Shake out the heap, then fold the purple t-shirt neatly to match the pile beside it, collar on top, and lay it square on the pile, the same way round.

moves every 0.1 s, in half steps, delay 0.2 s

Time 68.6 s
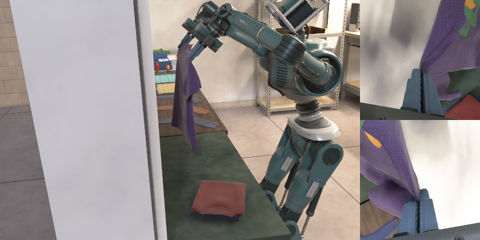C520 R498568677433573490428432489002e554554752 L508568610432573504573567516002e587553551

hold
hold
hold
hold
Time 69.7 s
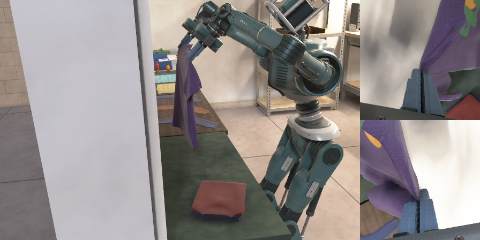C520 R498568677433573490428432489002e554554752 L508568610432573504573567516002e587553551

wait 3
R497500499 L497500499
R483500498499500503500 L482500496501500502500
R463502495 L462502493500500504500
R438504491498500505500 L438504491501500506500e480504513
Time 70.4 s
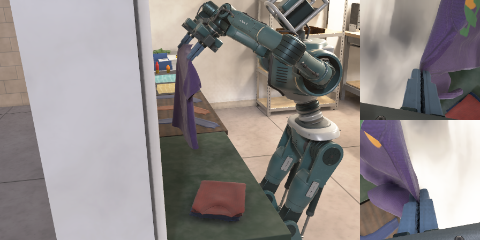C520 R497568677432573490428431489002e554554752 L507568610432573504572567516002e586554551

R420506487499500507500 L421506489501500506500e474506519
R411506488499500510500 L414506486500498509500e470508524
R411504488499500510500 L412506485500498509500e469512526
R414506488499500510500 L414506486501500511500e467514527
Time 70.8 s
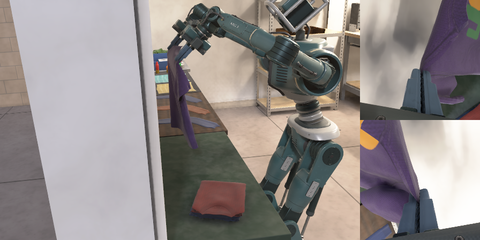C520 R479570675429569489431428490002e550556746 L489570607428569504569570517002e581555555

R414510488499500510500 L414510486501500511500e465518528
R416522489499500510500 L417524486500500509500e465522528
R425534489 L424538487e467526527
R442554491 L445556492500500504500e475528516
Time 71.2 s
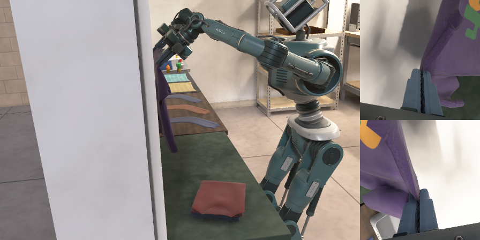C520 R461573672425565489436424490002e546559738 L471573605424565505565574517002e574559561

R465570494 L468568495
R500578500 L499576498500498500500
R528574505500500500500e502524537 L527576503
R550568509501500497500 L550568509501500497500
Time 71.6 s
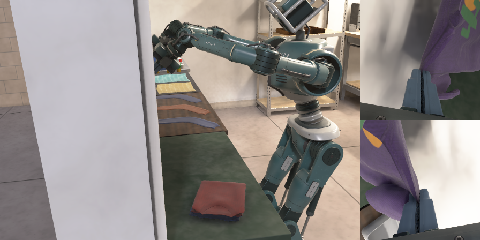C520 R457588672424564489436424490002e543566736 L467588604424565505564574517002e570565562

R562562509 L562560509
R565562510500500496500 L567560509500500496500
R566560512500500496500 L565560510
R563560511502500495500 L563558511500500496500
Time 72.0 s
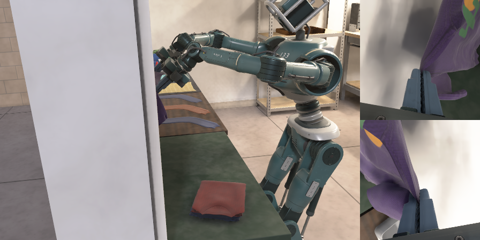C520 R469601673426566489435425490002e545570746 L480601606425566505566573517002e575570554

R563562511 L562560509499500494500e520512478
R562562509502500495500e510514526 L562560509499500494500e521512477
R563562511 L562560509e519514480
R562560509502500495500 L562562509500500496500e515522482
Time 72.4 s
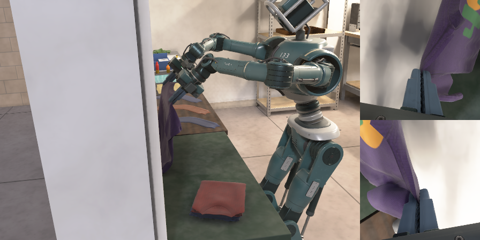C520 R481613675427568489433427490002e547575753 L491613608427568505568571517002e580573548

R564562508502500495500 L562562509499500494500e514526483
R562562509502502495500 L562562509e513524486
R563562511500502496500 L563562511500500496500
R562562509500500496500 L562560509500500496500
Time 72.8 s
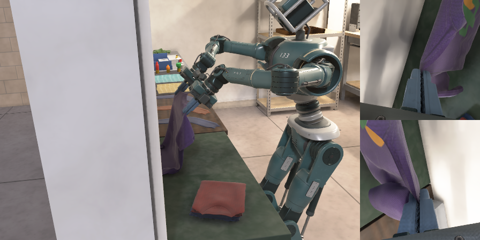C520 R496627677430571490430429490002e549579757 L506627610429571505570569517002e583578544

R560562510502500495500 L562562509499500494500
R562562509502500495500 L562564509499500494500
R562560509502500495500 L560562510500500496500
R562560509502500495500 L562562509500500496500
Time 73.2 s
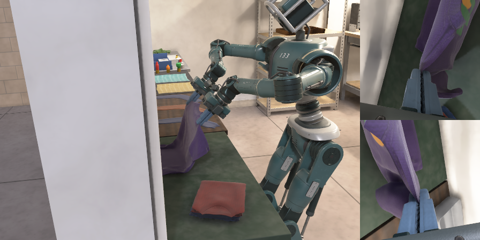C520 R509640679432573490428432490002e550585759 L520640612432573504573567516002e585584542

R560562510501500493500e503528505 L562562509501500493500
R562564509501500493500e503528501 L562562509500500491500e500530500
R563564511501500493500 L562562509499500494500e499528503
R562562509501500493500 L560562510499500494500
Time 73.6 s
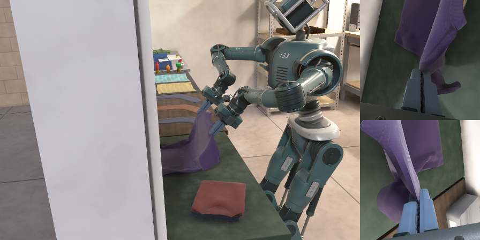C520 R521652681435576490425435489002e551592760 L531652614435576505576563516002e587591541

R562562509502500492500 L563564511500500491500
R560562510502500492500 L563564511500500491500
R560562510501500493500 L560562510499500494500
R550550509502500495500 L550550507500500496500
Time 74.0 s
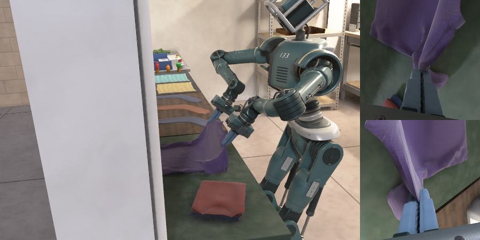C520 R534665683439579491422439489002e551600759 L544665616439579504579560516002e587599542

R535536506 L535536506500500496500
R517518502501500497500 L519520501
R505508502
hold
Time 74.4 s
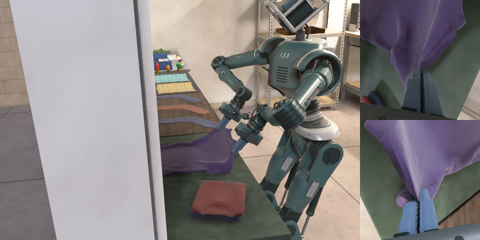C520 R542673684441581492420441488002e552607758 L552673617441581504580558516002e587605544

hold
hold
R500498500
L500500500
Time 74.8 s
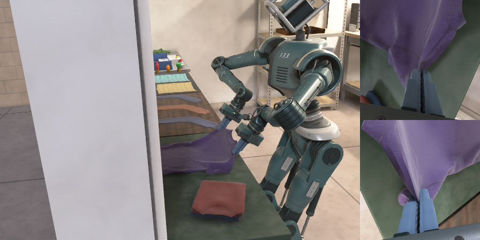C520 R542673684442581492420441488002e552607758 L552673617441581504580558516002e587605543

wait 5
R508506502501500497500 L508506502501498497500
R515512503e498502496 L517512502500498496500
R525518504500500496500 L529518502500500496500
R532522505501500493500 L536524503499500494500e498514505
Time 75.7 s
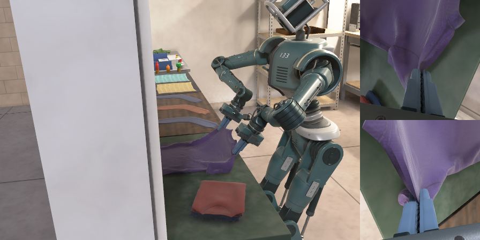C520 R543674685442581492419442488002e552607758 L553674617442581504581557517002e587606544

R535526506501500490500 L539528504498500492500e497516506
R533528507501500490500 L539530504500500491500e499518507
R532532505501500493500 L536532503500500491500
R530534504502500495500 L530534504501500493500
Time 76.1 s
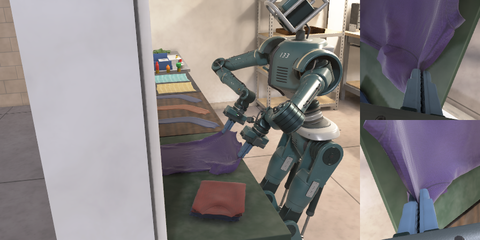C520 R550680686447585492416447488002e553610758 L562680618447584503584552516002e587610545

R521530505502500495500 L523530504499500494500
R514522504 L515522503
R508512502 L507512501
hold
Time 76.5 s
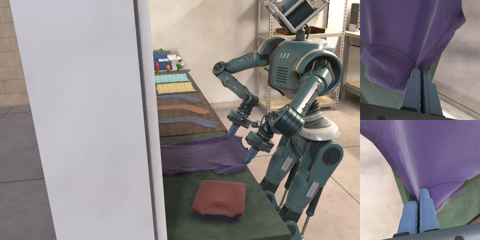C520 R555685686450586493415449487002e554615757 L566685619450586503586549516002e587614546

hold
hold
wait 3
R500500500500500500540 L500500500500500500540
R500500500500500500540 L500500500500500500540
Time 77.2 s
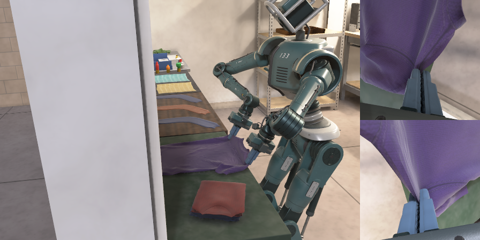C520 R555686686450586493415450487002e554615757 L567686619450587503586549516002e588614547

R500500500499500498540 L500500500500500500536
R500500500499500498532
hold
hold
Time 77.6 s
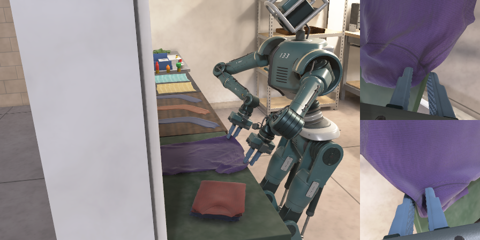C520 R555686687451587492414450488026e555615757 L567686619450586503586549516031e588614547

hold
hold
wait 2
R500498500502500499500 L500498500501500497500
R502484499502500495500 L502484499501500493500
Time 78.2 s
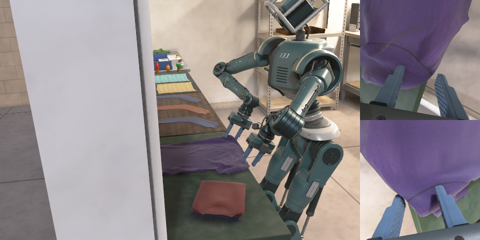C520 R555686686451587492414450488045e555615757 L567686619450587503586549516045e588614547

R502466499502500487500 L502466499499500487500
R504446498505500477500e485450506 L500444500498500476500
R505436497506498469500e483436507 L496432502500500470500
R506446494506488474500 L490440503501492477500
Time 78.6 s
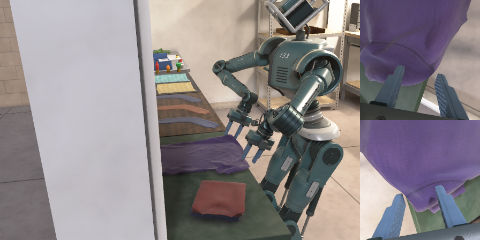C520 R556678686462592495409461486045e553609758 L567678618462592502591537516045e586608545

R506464494508478482500 L486458503504484486500
R506478494509470488500 L482472501505478493500
R503482494509468491500 L479478500504476495500
R503484494509468491500 L478480501504476498500
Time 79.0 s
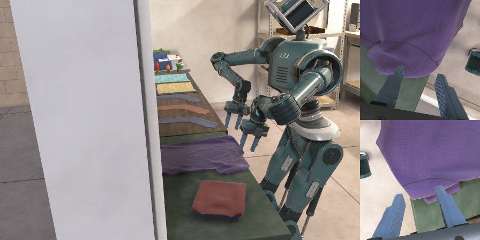C520 R557671685473596495408473472045e551599759 L564670619470595501592529525045e584601545

R501486493507468492500 L473478501504476498500e488484507
R501486493507466492500 L472478499504476498500
R502486492509466491500 L471480502505474497500
R502488492509468491500 L471484502505474497500
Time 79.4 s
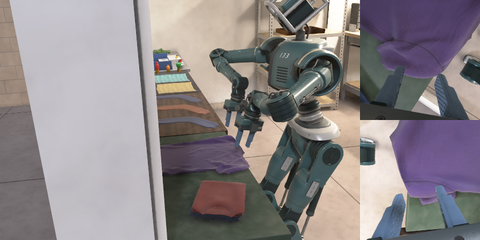C520 R557667684482598496418482446045e549595758 L558665619472596498586526544045e581598546

R501490490509468491500 L470484503505476497500
R501492490508468493500 L469486506504476498500
R501492490508466493500 L464486506504474500500
R502494492506466494500 L456490508507470501500
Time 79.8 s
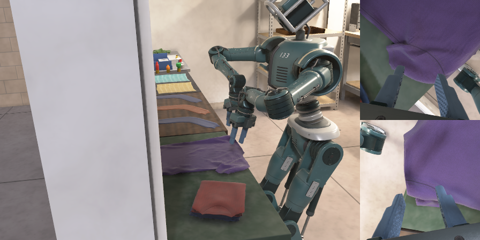C520 R558665682488599498432491427045e547591754 L552661620474597496577522560045e579597548

R502496492503468496500 L448492510507466501500
R502496492501468497500e495484491 L444496515507466501500
R500496491501466497500 L441498517508466502500
R500498491503466496500 L441500517508466502500e475502530
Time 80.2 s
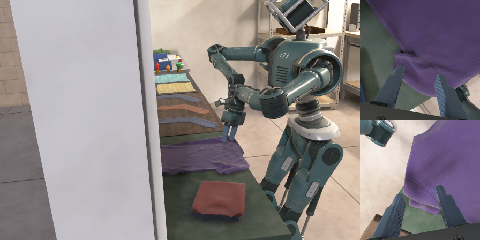C520 R558664680491600498449494414045e546588752 L542660622475597495562520576045e575598552

R502498492503466496500 L441500517508466502500
R502500492501468497500 L442500516506466503500
R501500490502468499500 L442502516506466503500
R501500490502466499500 L442502516508466502500
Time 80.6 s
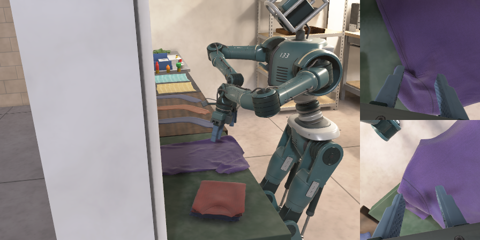C520 R558664678494600498472496404045e545586750 L530660626475597494540516590045e570599559

R501498490503466496500 L441502517508466502500
R502500492503468496500 L441502517508466502500
R501500490501468497500 L441500517508466502500
R501500490501466497500 L442500516508466502500
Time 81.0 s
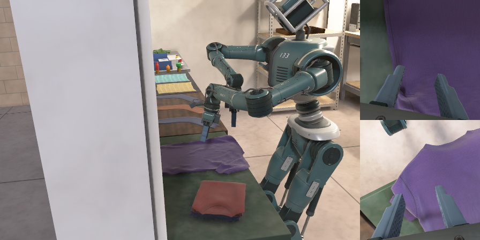C520 R559663676496600498496498400045e544585747 L517661629475597493516511598045e566601566

R500500491502466499500 L442502516505466502500
R501500490504468498500 L442502516505466502500e479500546
R501500490503468496500 L442502516508466502500e479498548
R501500490501466497500 L441500517508466502500
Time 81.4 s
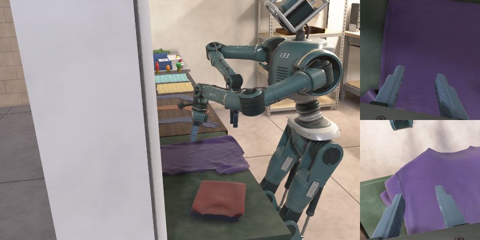C520 R559664674498600499520500402045e543585744 L505661632476597491491507599045e561602576

R502500492501468497500 L443500518508468502500
R503500494501474497500 L453502514506474503500
R502500495502482499500 L466502509504480503500
R500500496502490499500 L484500504
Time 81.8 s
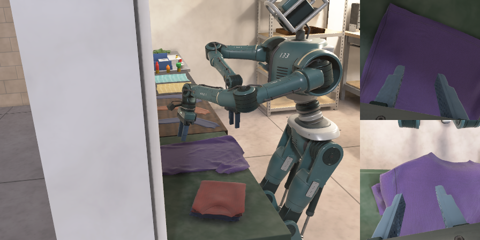C520 R559663672500600500543500410045e542584742 L493661636476597491467501594045e558603586

R499500498500496500500
L500500500501500502500
hold
L500500500
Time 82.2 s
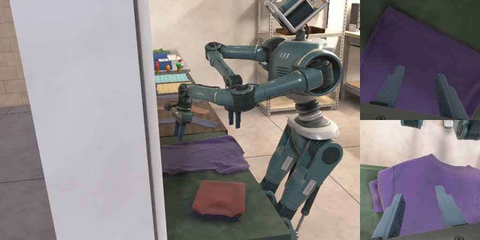C520 R559663672500600500546500411045e542584741 L491661636476597491464500593045e557603588

B501500499
B507496489
B518489472
B530481455
L496504505499500498500 B537476444
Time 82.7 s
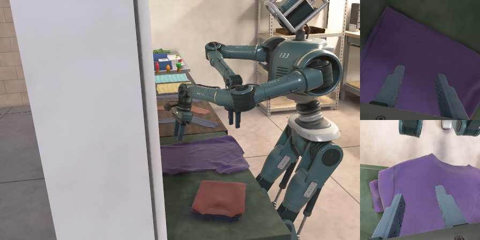C520 R558663674499600501544501410045e541584746 L489661640475597492466499594045e552603592

B538476443
B532479451
B521486468
B509494486
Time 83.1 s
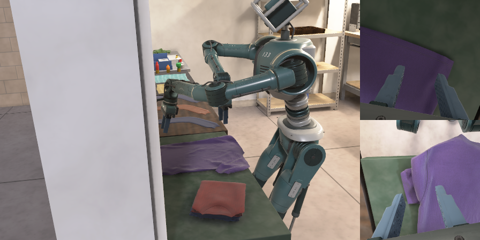C520 R543664696500600500528500404045e539584768 L470661675475597496483500599045e525603615

hold
hold
hold
hold
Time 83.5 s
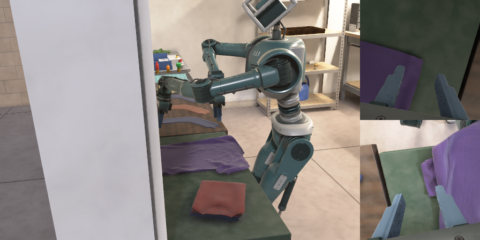C520 R542663699500600500525500403045e539584771 L468661679475597496485500599045e522603619

hold
hold
R500508500500500500485 L501508502500500500491
R500516500 L499520503
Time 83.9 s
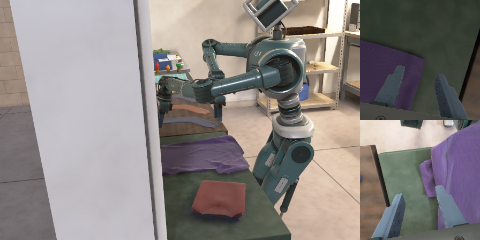C520 R542663699500600500525500403045e540584771 L468661679475597496485500599045e522603618

R502528499500502500500 L498532505
R502534499500504500500 L499540507
R503536501 L499544507
R501538502500502500500 L499544507
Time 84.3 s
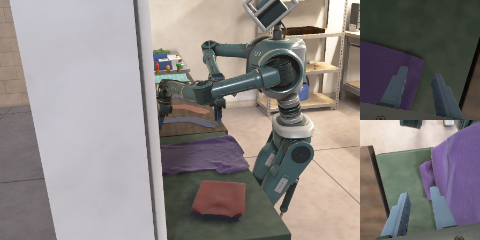C520 R542669699500600500524500403030e539587770 L468667681475597496485500599036e523606620

R500538500 L498542508
R502536499500504500500 L499542507
R502528499 L498536505
R501522502 L500528504
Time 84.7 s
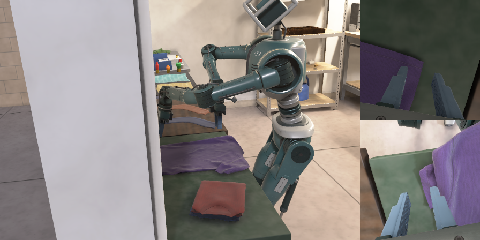C520 R542677699500600500522500402030e539593769 L467677682475597496485500599036e524610624

R501518502 L499520503
R500518500 L500516500
R499522498 L500520500
R499528498 L500528500
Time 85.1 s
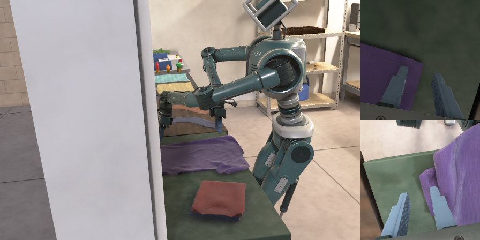C520 R542682699500600500522500402030e539595769 L467681683475597496485500599036e525613626

R502532499 L501532502
R500532500 L501530502
R500526500 L500524500
R500518500 L499518498
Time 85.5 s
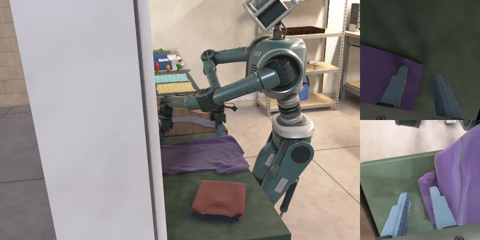C520 R543688699500600500522500402030e538599768 L467688683475597496485500599036e526616628

hold
hold
R500506500
hold
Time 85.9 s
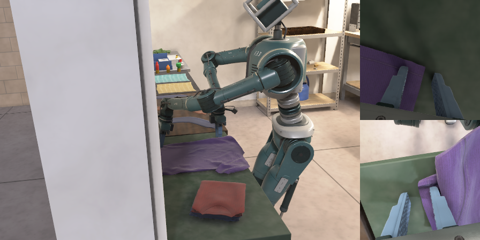C520 R542689699500600500522500402029e539601767 L467688683475597496485500599036e527616629

R500504500500500500470 L500506500500500500464
hold
hold
hold
hold
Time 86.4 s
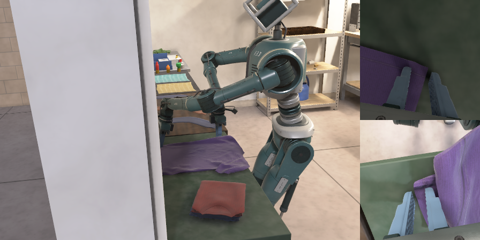C520 R543689699499600499522500402004e539601767 L467689683474597496485500599013e527616629

hold
hold
hold
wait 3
R498504513502492499500
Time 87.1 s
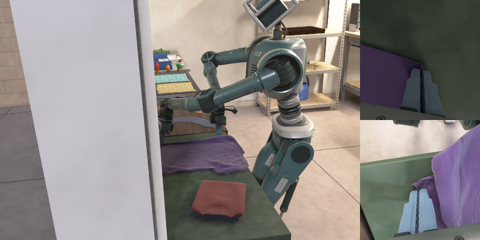C520 R543689699499600499522500402001e539601767 L467689683474597496485500599003e527616629

R494504522501484497500
R494502526501480497500
R494502526500480500500
R494502526500480500500
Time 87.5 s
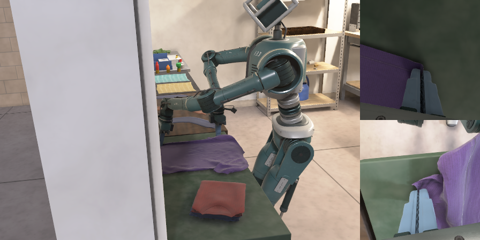C520 R542689702500600499531499405001e540599770 L467689683474597496485500599003e527616629

R493502524500480500500
R495502523502480499500
R494500522502480499500
R495496516500484500500e502480508
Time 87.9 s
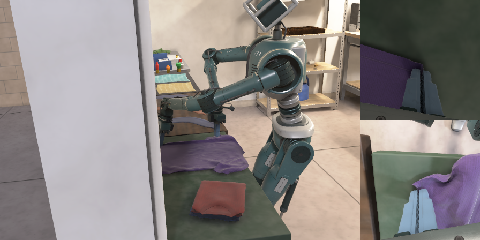C520 R540689707500600500546500411001e541597773 L467689683474597496485500599003e527616629

R497488511500488500500e502480508
R498480505e501480506
R499478503e503486505 Le498496501
hold
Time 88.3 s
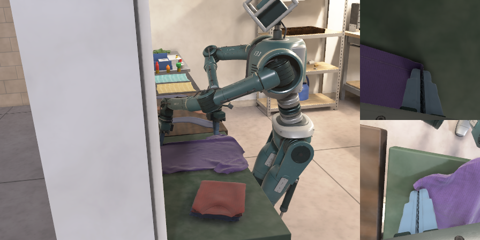C520 R540687709500600500552500415001e542593775 L467689683474597496486500599003e527616629

R500496500
R500500500
hold
hold
R500492496500502500500 L502502499
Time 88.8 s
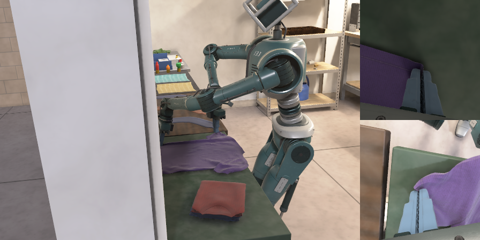C520 R540685709500600500552500415001e542592775 L467689683474597496485500599003e527616629

R500480491 L501496497
R500468484500504500500 L501486493
R502460478502508499500 L501478490
R502456474500510500500 L501476490500502500500
R502460471500510500500 L501480490
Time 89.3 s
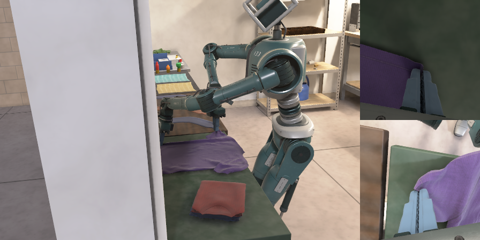C520 R540679706500600500549500413001e541589774 L467686682474597496486500599003e526615626

R503464469500512500500 L500480488
R503466464500514500500 L499482487
R504470461500516500500 L501484486500502500500
R505472459500516500500 L502486483
